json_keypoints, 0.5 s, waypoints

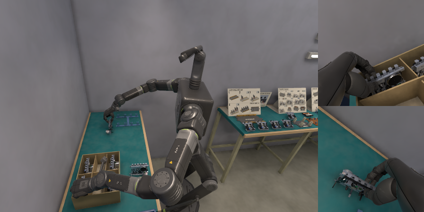R 597 -227 864, -5 -1 -100, 97 22 -5, 9, tips 15 33 124, 24 56 126, 6 58 125, -10 43 56, -22 42 51. L 542 390 882, 28 -25 -93, -94 -26 -21, 7, tips 16 -35 125, 23 -57 125, 6 -58 124, -10 -43 56, -22 -42 51. Base. Camera 179 865 1686, 1 -87 -50, -100 -5 8
{"right": {"points": [603.6, -226.2, 983.9, 583.0, -230.0, 864.9, 611.3, -223.7, 863.3], "thumb": [14.8, 33.0, 124.2], "index": [23.5, 56.5, 125.7], "middle": [6.1, 57.9, 125.1], "ring": [-10.1, 43.4, 55.8], "little": [-21.8, 41.5, 51.1]}, "left": {"points": [508.8, 420.4, 993.3, 529.1, 386.8, 879.1, 554.9, 393.9, 884.8], "thumb": [15.8, -35.2, 124.6], "index": [23.3, -57.2, 125.1], "middle": [5.7, -58.0, 124.1], "ring": [-9.8, -43.0, 55.7], "little": [-21.7, -41.6, 51.0]}, "base": [0.0, 0.0, 0.000]}

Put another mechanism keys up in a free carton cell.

{"right": {"points": [602.2, -226.3, 984.2, 586.8, -229.9, 864.8, 606.3, -225.5, 863.9], "thumb": [18.6, 50.4, 118.3], "index": [22.5, 47.7, 122.6], "middle": [6.2, 50.7, 121.1], "ring": [-10.4, 42.8, 56.0], "little": [-21.4, 41.5, 51.1]}, "left": {"points": [508.5, 422.3, 987.2, 532.5, 389.7, 873.8, 551.3, 395.0, 878.1], "thumb": [18.6, -58.5, 115.0], "index": [21.9, -47.7, 121.7], "middle": [5.2, -47.3, 119.2], "ring": [-9.9, -43.3, 55.5], "little": [-21.1, -40.7, 51.6]}, "base": [-0.1, 0.1, 0.001]}
